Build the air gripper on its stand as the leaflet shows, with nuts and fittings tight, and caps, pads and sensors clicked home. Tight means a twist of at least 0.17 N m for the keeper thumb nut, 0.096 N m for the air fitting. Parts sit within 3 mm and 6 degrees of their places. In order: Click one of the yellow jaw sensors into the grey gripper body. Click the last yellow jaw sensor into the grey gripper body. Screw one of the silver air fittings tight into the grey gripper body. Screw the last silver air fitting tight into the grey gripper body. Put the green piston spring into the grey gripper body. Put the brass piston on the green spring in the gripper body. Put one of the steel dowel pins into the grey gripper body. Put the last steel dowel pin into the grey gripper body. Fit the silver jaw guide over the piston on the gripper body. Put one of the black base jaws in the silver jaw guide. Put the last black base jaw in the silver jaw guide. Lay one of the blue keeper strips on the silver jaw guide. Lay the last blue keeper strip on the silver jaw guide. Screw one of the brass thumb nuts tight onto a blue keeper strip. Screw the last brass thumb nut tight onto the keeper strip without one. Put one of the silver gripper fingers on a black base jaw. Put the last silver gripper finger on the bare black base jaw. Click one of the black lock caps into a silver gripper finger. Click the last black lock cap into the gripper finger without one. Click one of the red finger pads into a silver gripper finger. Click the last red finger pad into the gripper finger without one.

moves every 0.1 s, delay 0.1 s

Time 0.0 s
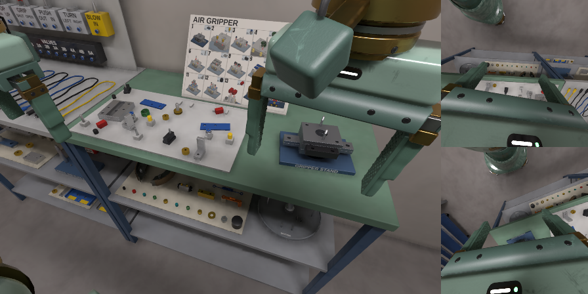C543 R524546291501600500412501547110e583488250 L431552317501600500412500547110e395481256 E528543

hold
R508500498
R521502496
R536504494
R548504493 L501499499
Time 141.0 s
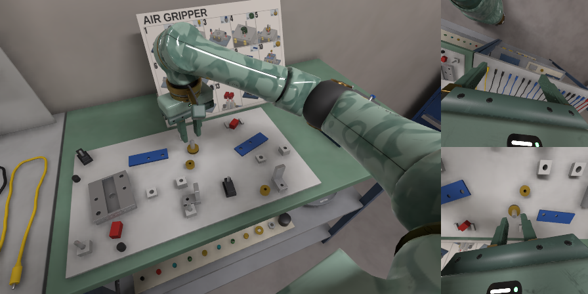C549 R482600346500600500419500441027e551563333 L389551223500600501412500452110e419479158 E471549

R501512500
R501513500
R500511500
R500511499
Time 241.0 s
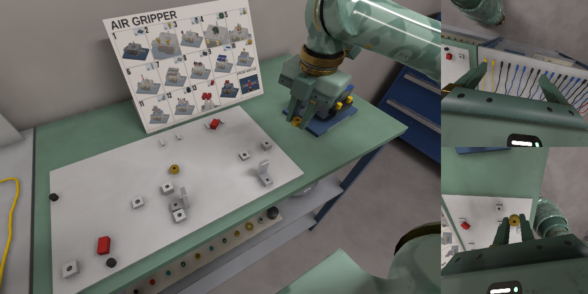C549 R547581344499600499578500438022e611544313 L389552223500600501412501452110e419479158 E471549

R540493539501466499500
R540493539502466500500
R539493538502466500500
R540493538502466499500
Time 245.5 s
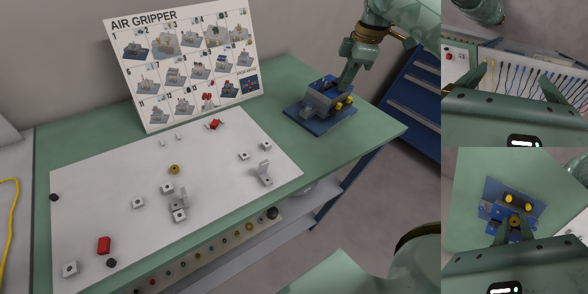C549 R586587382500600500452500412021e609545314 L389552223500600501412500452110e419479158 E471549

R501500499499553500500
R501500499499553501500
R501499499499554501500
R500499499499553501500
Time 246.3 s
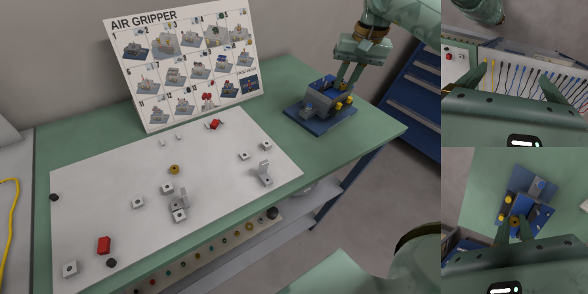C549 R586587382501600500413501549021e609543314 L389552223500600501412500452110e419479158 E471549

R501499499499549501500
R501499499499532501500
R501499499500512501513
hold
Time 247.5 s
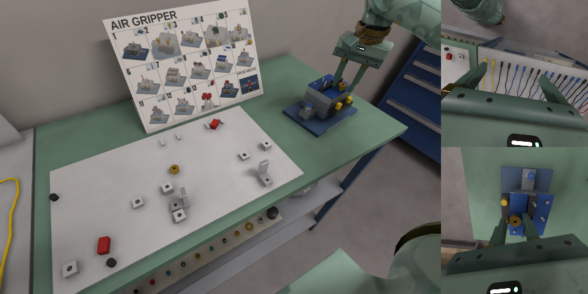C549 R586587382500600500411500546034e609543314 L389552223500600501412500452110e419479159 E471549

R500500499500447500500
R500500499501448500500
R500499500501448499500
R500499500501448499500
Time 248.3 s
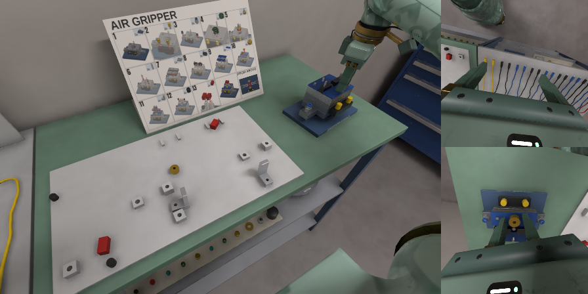C549 R586587382500600500454500411034e609546314 L389552223500600501412500452110e419479158 E471549

R499499500501447500500
R500500500501448500500
R498500500501447500500
R497500500501446500500
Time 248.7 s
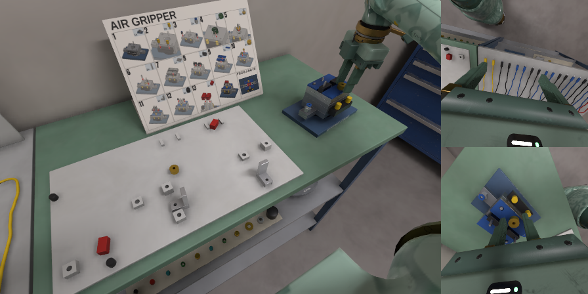C549 R586587382500600500530500404034e608547315 L389552223500600501412500452110e418479159 E471549

R499501500501447499500
R501501500501447499500
R500500499501448500500
R500500499501447500500
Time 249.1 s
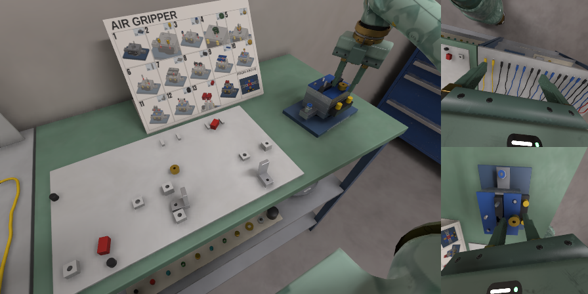C549 R586587382500600500589500454034e607550315 L389552223500600501412500452110e418479159 E471549

R500500500501447500500
R500500500501447499500
R500500500501451499500
R500499499500469500500
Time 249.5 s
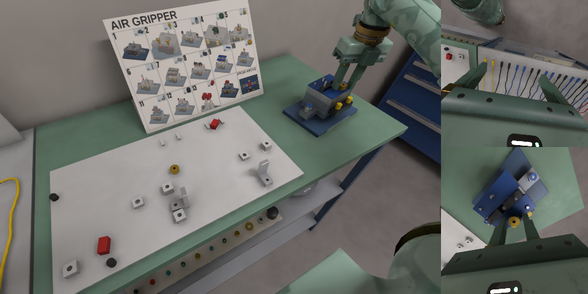C549 R586587382500600500595500530034e606552315 L389552223500600501412500452110e419479158 E471549

R500499499500489500500
hold
hold
hold
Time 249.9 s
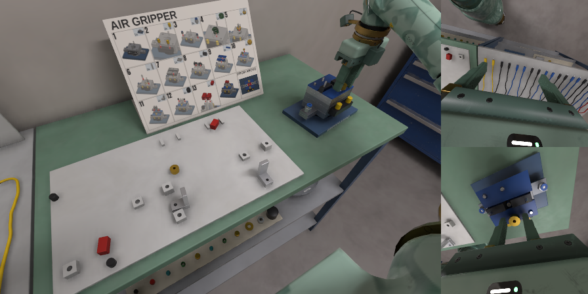C549 R586587382500600500588500547034e606553315 L389552223500600501412500452110e419479158 E471549

R500498500
R500498501500500500466
R500498501
R500499500
hold
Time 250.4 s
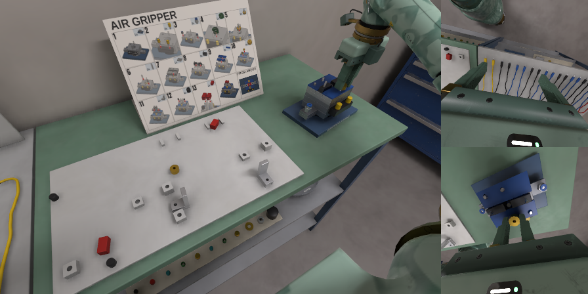C549 R586587382500600500589500547021e606552316 L389552223500600501412500452110e419479158 E471549

R500499500500504500500
R500499500500522500500
R500499500499542500500
R500499500499551501500
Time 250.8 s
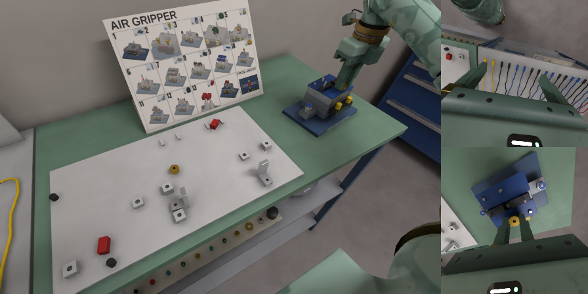C549 R586587382500600500599500516021e606551316 L389552223500600501412500452110e419479159 E471549

R500499500499553501500
R500499500499553501500
R500499500499553501500
R500499500499553500500
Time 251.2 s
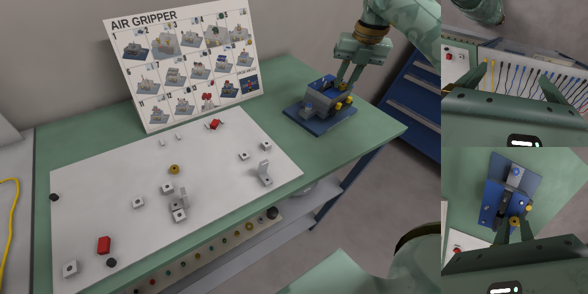C549 R586587382500600500587500450021e608548315 L389552223500600501412500452110e419479159 E471549

R500499500499553500500
R501499500499553501500
R501499500499553501500
R501499500499553500500
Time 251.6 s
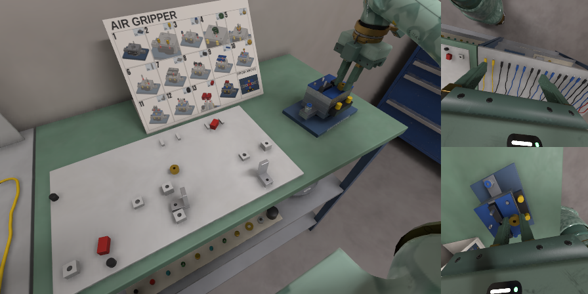C549 R586587382500600500526500403021e608546315 L389552223500600501412500452110e419479159 E471549

R500499500499553500500
R500499500499553500500
R500499499499554500500
R501499499499553501500
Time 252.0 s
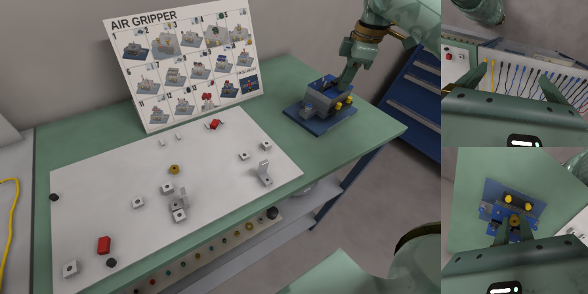C549 R586587382500600500449500414021e609545314 L389552223500600501412500452110e419479158 E471549

R501499499499553501500
R500499499499553501500
R500499499498553501500
R500499499498552501500
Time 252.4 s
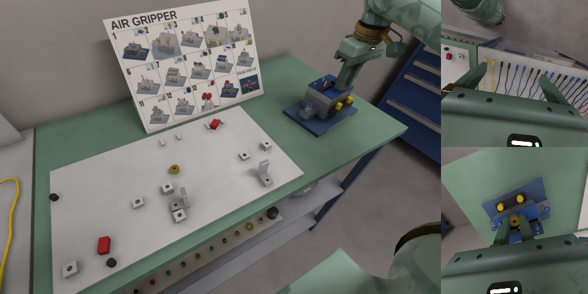C549 R586587382501600501403501476021e609543314 L389552223500600501412500452110e419479158 E471549

R500499499499553501500
R500499499499553501500
R500499499499553501500
R500499499499554501500
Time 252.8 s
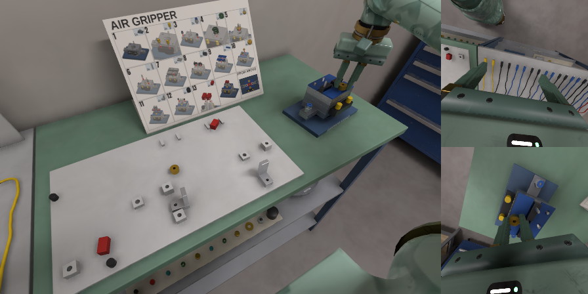C549 R586587382500600500414500552021e609543314 L389552223500600501412500452110e419479158 E471549

R500499499499550501500
R500499499500531501500
R500499500500511500513
hold
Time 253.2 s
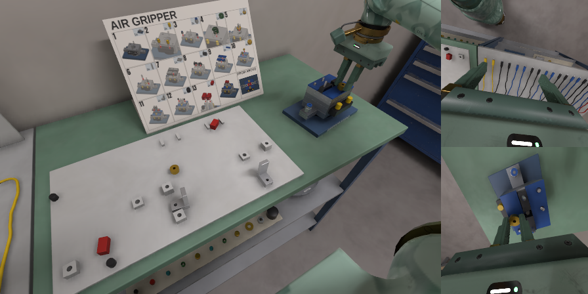C549 R586587382500600500456500590023e609542314 L389552223500600501412500452110e419479158 E471549

hold
hold
R500500499500496500500
R500499499500478500500
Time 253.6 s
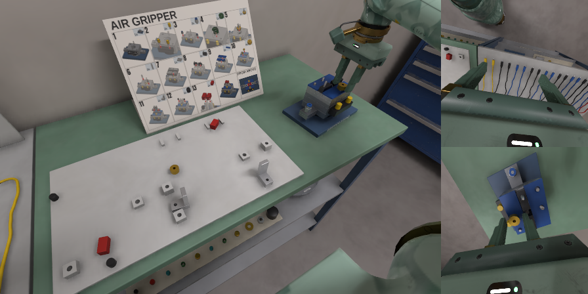C549 R586587382500600500454500589034e609542314 L389552223500600501412500452110e419479158 E471549

R500499500501459500500
R500500500501449500500
R500500499501447500500
R500500499501447500500
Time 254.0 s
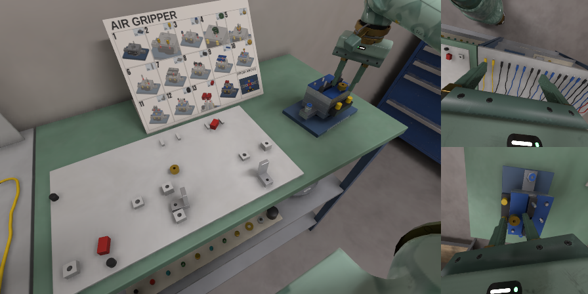C549 R586587382500600500408500540034e609543314 L389552223500600501412500452110e419479158 E471549

R501499500501448499500
R500499500501448499500
R500500500501447499500
R500500500501447500500
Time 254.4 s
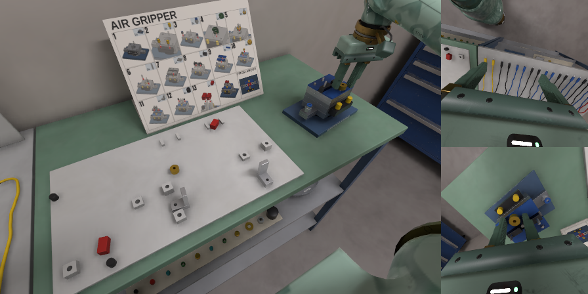C549 R586587382500600500407500463034e609544314 L389552223500600501412500452110e419479158 E471549

R500500499500448500500
R500499499501447499500
R500500500501447499500
R500499500501447499500
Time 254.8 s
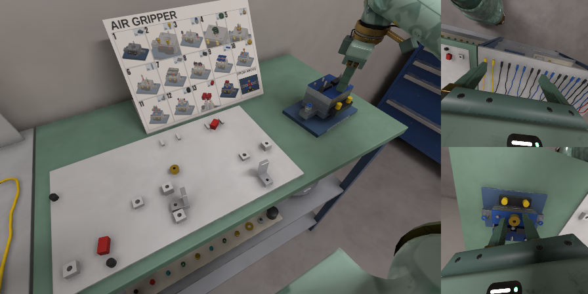C549 R586587382500600500460500408034e608546315 L389552223500600501412500452110e419479159 E471549

R500500500501448500500
R501500500501447500500
R501500499501447500500
R500499499501447499500
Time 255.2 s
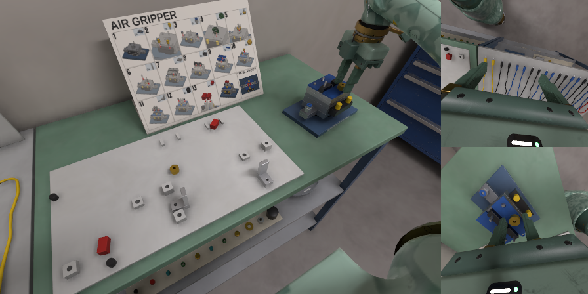C549 R586587382500600500546500411034e608547315 L389552223500600501412500452110e419479158 E471549

R500499500501447499500e500501499
R500500500501448500500
R500500500501448500500
R500500499501447500500
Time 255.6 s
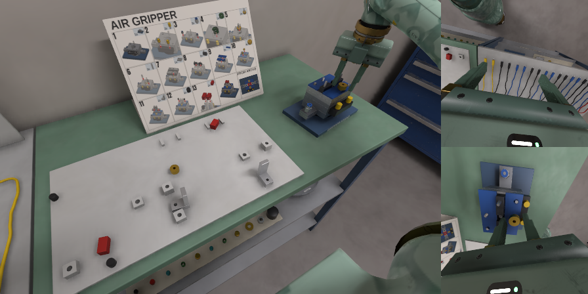C549 R586587382500600500592500460034e608548315 L389552223500600501412500452110e419479158 E471549

R500499499501448500500
R500499500501447499500
R500500500501450499500
R500500500501469500500
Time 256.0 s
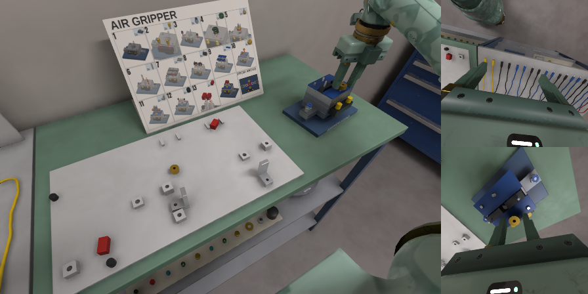C549 R586587382500600500594500535034e607551315 L389552223500600501412500452110e419479158 E471549

hold
R500500499500499500500
hold
hold
R500499500
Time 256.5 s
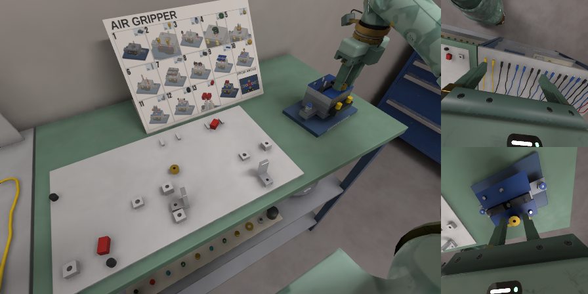C549 R586587382500600500590500544034e607551315 L389552223500600501412500452110e419479158 E471549

hold
hold
R500500500500500500466
hold
hold
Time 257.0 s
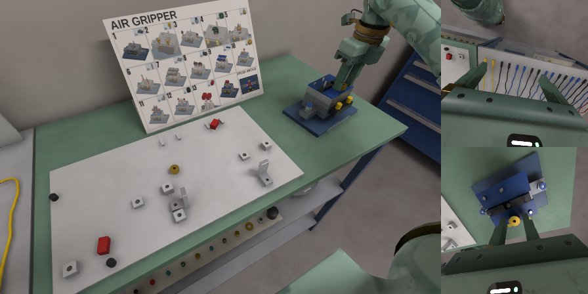C549 R586587382500600500590500544021e607551316 L389552223500600501412500452110e419479158 E471549

hold
R500499500500503500500
R500499500500522500500
R500499500499542500500
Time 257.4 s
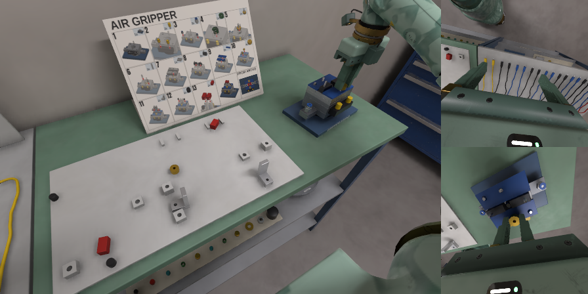C549 R586587382500600500595500531021e607551315 L389552223500600501412500452110e419479158 E471549

R500499499499550501500
R500499500499552501500
R500498500499553501500
R500498500499554501500
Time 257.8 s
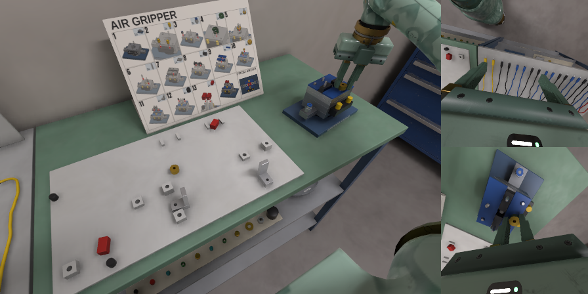C549 R586587382500600500590500457021e608548315 L389552223500600501412500452110e419479159 E471549

R500498500499553500500
R500498500499552500500
R501498500499552500500
R501498500499553500500
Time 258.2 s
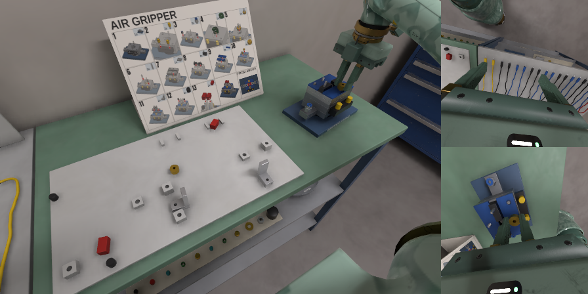C549 R586587382500600500533500406021e608546315 L389552223500600501412500452110e419479158 E471549

R500498500499553500500
R500498500500552500500
R500498500499552501500
R500498499499553501500
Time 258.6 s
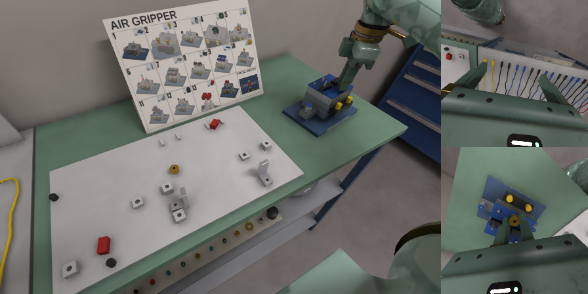C549 R586587382500600500457500410021e609545315 L389552223500600501412500452110e419479158 E471549

R500498499499553501500
R500499499499553500500
R500498499499553500500
R500498500499553501500
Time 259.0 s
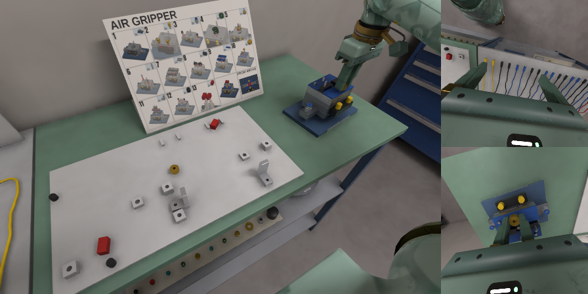C549 R586587382501600500406501467021e609543314 L389552223500600501412500452110e419479158 E471549

R500498500499552501500
R500498499499552501500
R500498499499553501500
R500498499499553501500
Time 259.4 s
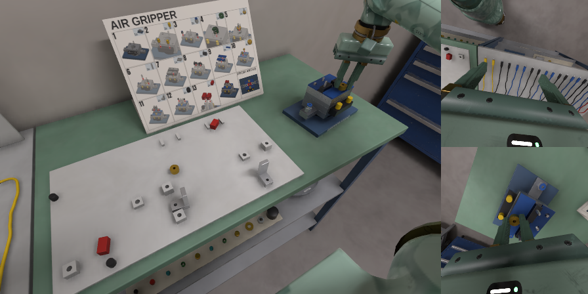C549 R586587382500600500415500552021e609542314 L389552223500600501412500452110e419479158 E471549

R500498499500553501500
R500498500500549500500
R500498500500531500500
R500498500500511501513
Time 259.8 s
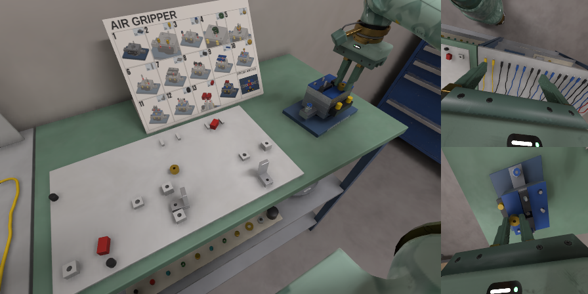C549 R586587382500600500455500589021e609542314 L389552223500600501412500452110e419479158 E471549

hold
R500498499500500500500
hold
hold
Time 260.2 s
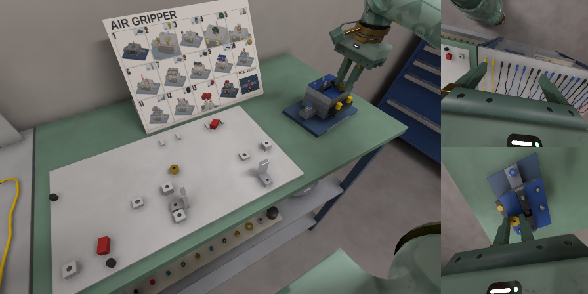C549 R586587382500600500457500590028e609542314 L389552223500600501412500452110e419479158 E471549

hold
R500500500500496500500
R500501500500478500500
R500500500501459500500
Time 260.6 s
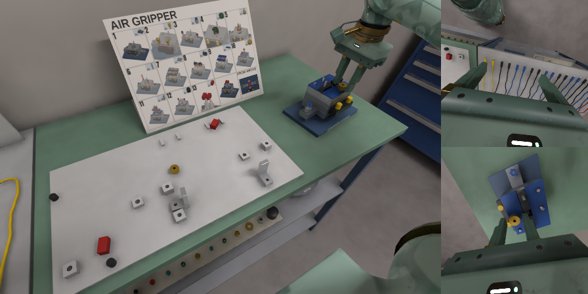C549 R586587382500600500445500583034e609542314 L389552223500600501412500452110e419479158 E471549

R500500500501449500500
R500500499501447499500
R500500499501447499500
R501499500501447499500
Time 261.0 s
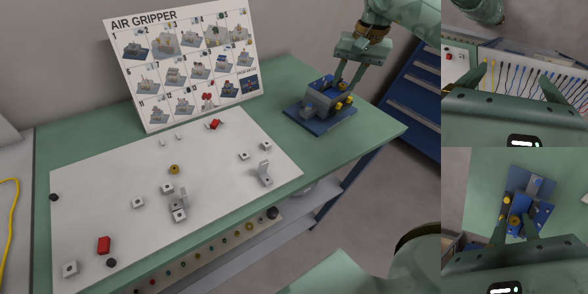C549 R586587382500600500402500522034e609543314 L389552223500600501412500452110e419479158 E471549

R500499500500447500500
R500500500500447500500
R500500499501448499500
R501500499501448499500
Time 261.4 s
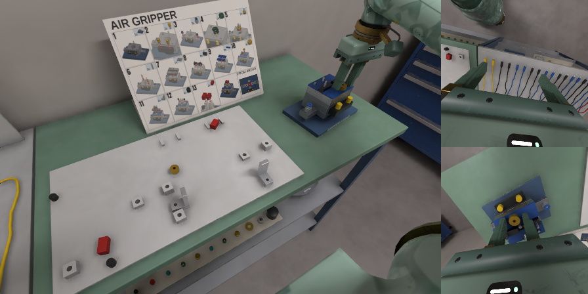C549 R586587382500600500416500446034e609544315 L389552223500600501412500452110e419479158 E471549

R500499500501448500500
R500499500501447500500
R500500499501447499500
R500500499501448499500
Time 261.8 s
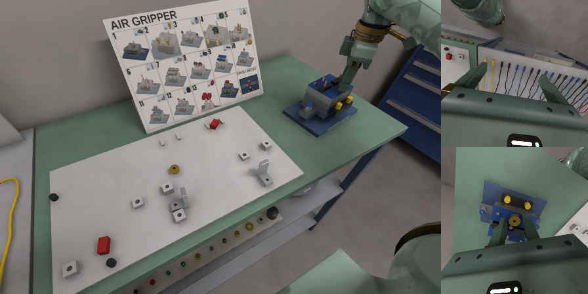C549 R586587382500600500479500402034e608546315 L389552223500600501412500452110e419479158 E471549

R500500500501447500500
R500499500501447500500
R500500500501448500500
R500500500501447499500
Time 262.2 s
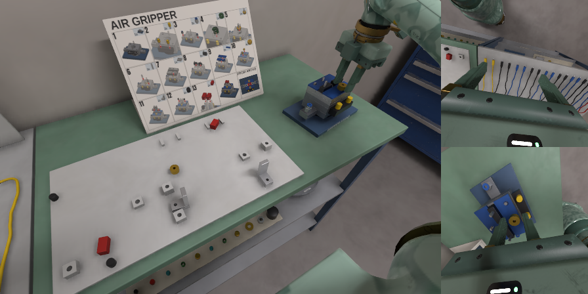C549 R586587382500600500554500416034e608547315 L389552223500600501412500452110e419479158 E471549

R501500500501447499500
R500499499501447500500
R500499499501448500500
R500500500501448500500
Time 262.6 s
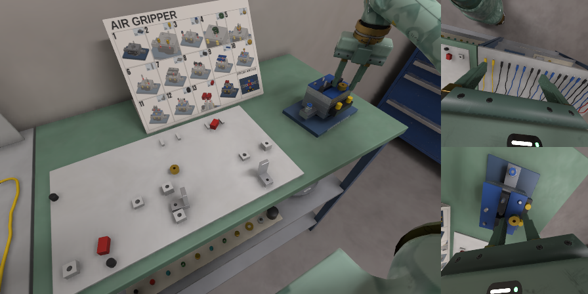C549 R586587382500600500599500488034e607550315 L389552223500600501412500452110e419479158 E471549

R500500500501447499500e498504501
R500500500501451499500
R500499500501469500500
hold
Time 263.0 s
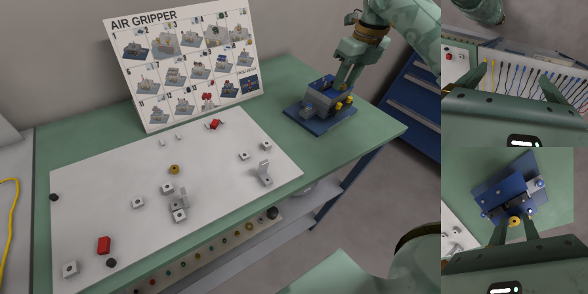C549 R586587382500600500591500542034e606551316 L389552223500600501412500452110e419479158 E471549

R500500499500498500500
hold
hold
R500499500
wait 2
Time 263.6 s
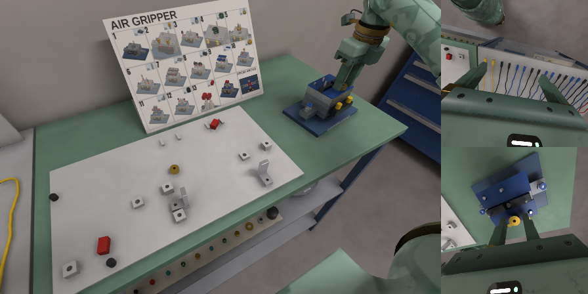C549 R586587382500600500590500544034e606551315 L389552223500600501412500452110e419479158 E471549

R500499500500500500466
hold
hold
hold
R500500499500504500500
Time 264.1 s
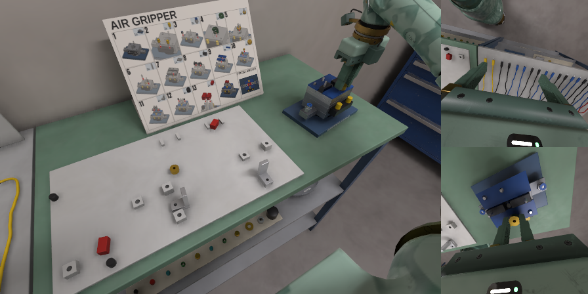C549 R586587382500600500590500544021e606551316 L389552223500600501412500452110e419479158 E471549

R500499499500522500500
R500499499499542501500
R500499499499551501500
R500499500499553501500
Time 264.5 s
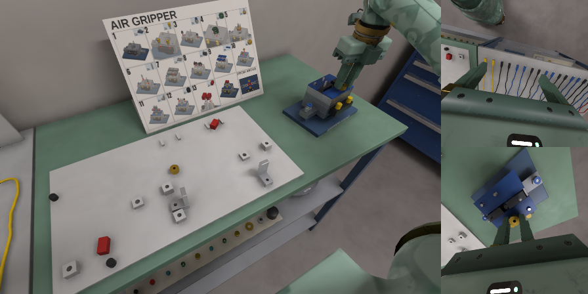C549 R586587382500600500600500504021e607549315 L389552223500600501412500452110e419479158 E471549

R500499500499553501500
R500499500499553501500
R500499499499553500500
R500499499499553500500
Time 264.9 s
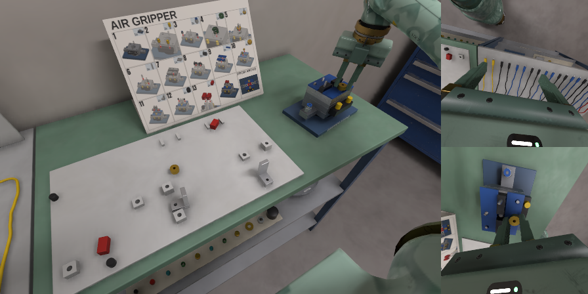C549 R586587382500600500566500425021e608547315 L389552223500600501412500452110e419479158 E471549

R500499499499552501500
R500499500499553501500
R500499500499553501500
R500499500499553501500
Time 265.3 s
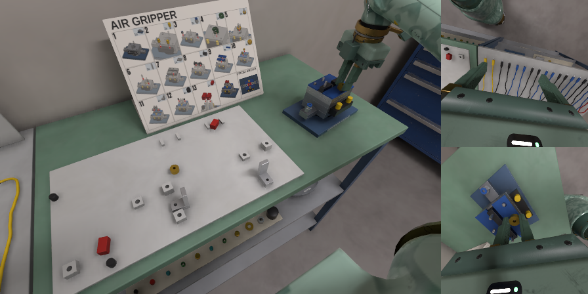C549 R586587382500600500494500400021e609545315 L389552223500600501412500452110e419479159 E471549

R500499499499553500500
R500499499498552500500
R500499499498553501500
R500499500499553501500
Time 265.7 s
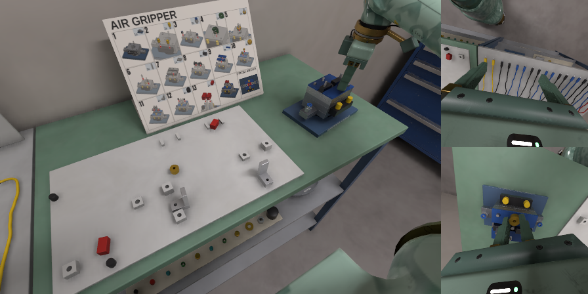C549 R586587382501600500432500426021e609544314 L389552223500600501412500452110e419479158 E471549

R500499500499552501500
R500499500499553501500
R500499500499553501500
R500499500499553501500
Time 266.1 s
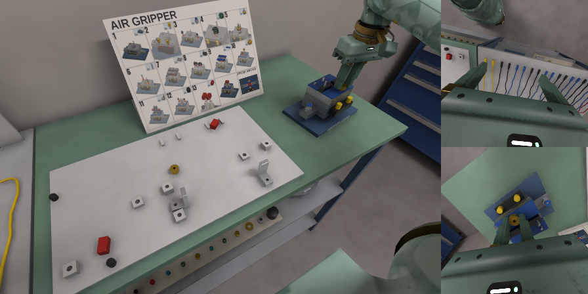C549 R586587382500600500400500496021e609543315 L389552223500600501412500452110e419479158 E471549

R500499500499552501500
R500499500500553501500
R500499500500553500500
R500499500499549500500
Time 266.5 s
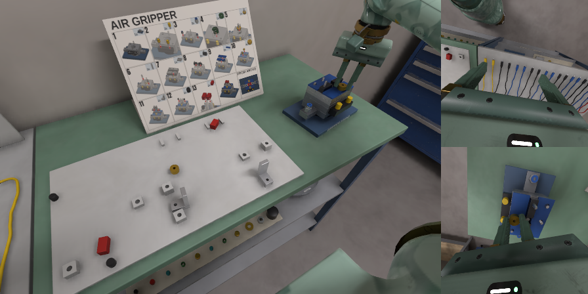C549 R586587382500600500427500568021e609542314 L389552223500600501412500452110e419479158 E471549

R500499500500531501500
R500499500500512500513
hold
hold
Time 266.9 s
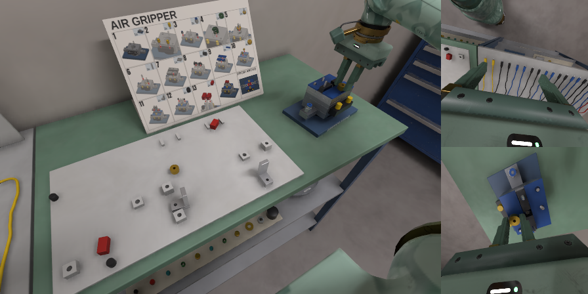C549 R586587382500600500457500590034e609542315 L389552223500600501412500452110e419479158 E471549

hold
R500499499500496500500
R500499499501478500500
R500500499501458500500
